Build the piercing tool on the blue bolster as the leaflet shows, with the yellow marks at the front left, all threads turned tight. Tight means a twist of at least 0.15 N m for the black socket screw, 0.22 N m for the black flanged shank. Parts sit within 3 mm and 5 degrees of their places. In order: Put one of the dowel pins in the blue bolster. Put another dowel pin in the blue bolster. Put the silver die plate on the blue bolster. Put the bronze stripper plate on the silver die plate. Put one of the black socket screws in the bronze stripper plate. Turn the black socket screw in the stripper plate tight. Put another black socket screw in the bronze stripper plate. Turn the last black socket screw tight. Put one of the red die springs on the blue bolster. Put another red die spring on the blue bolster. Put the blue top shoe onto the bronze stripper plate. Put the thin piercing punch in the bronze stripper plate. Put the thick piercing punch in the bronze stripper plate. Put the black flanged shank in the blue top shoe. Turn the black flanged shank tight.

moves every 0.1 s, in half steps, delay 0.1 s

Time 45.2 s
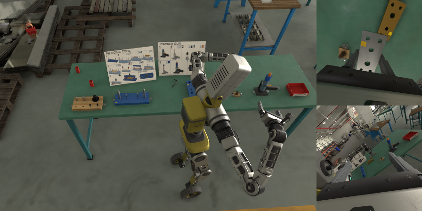C552 R656758444514520597591537479110e620800346 L648857598500600499486501599056e573803598

B565501522
B561502521
B556501520
B550501517
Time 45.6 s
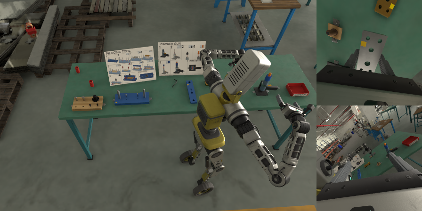C552 R684758457508520598592537485110e656800357 L666857610500600500479501598056e592803605

B543501515
B534500512
B525500509
B516500505
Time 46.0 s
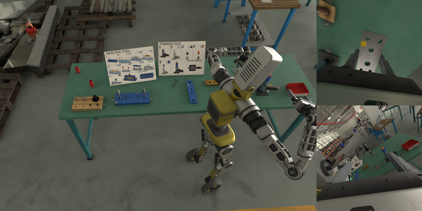C552 R702758467504520598592537489110e680800366 L677858618500600499475501597056e604803611

B506500503
B500500507
B497500516
B496500529
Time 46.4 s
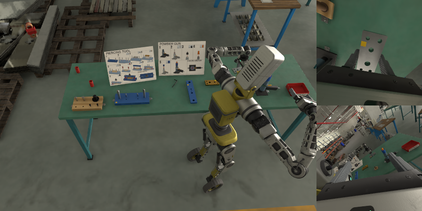C552 R704758469502520598593537491110e685800369 L677857620500600500473500596056e606803612

B494500541
L498494502 B493500551
R498500500 L496494500 B492499559
L498494500500498500500 B491499567
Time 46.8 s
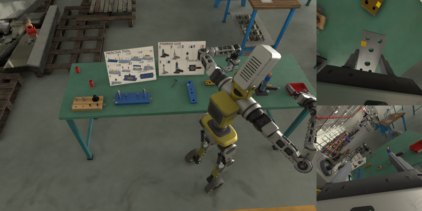C552 R702758479489520597593537503110e696800376 L655857625500600500461500592056e588803609

R500500500 B491499572
L498494500 B490499576
B489499577
B489500577
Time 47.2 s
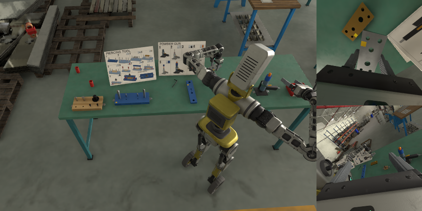C552 R697758496468520592590537523110e713800393 L619857627500600500441501581056e558803597

B490500574
B491499570
B491499564
B492499556
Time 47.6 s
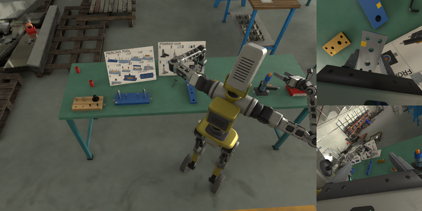C552 R688758510448520583583537543110e727800414 L583857622501600500425501566056e530802578

B493500546
R502500498 L502494500 B495500536
L504494500 B497500525
B499500513
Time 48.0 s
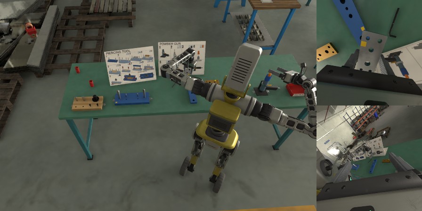C552 R682758518438520576576537553110e733800429 L563857614501600500417501555056e514802563

R502500496 L504494500
hold
hold
hold
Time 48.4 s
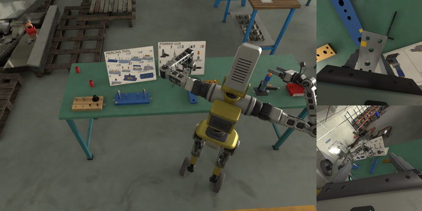C552 R682758518437520575576537554110e734800432 L562857614500600500416501554056e513803561

L498492498
L494480495500506500500
L485464491500514500500
L468444481500524500500
L450432471500530500500
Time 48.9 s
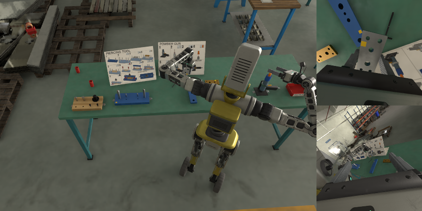C552 R681758518437520575576537554110e734800432 L560854613500600500419501558056e511801559

L431438461502530500500
L418454452500526500500
L409474447500520500500
L405490447500514500500
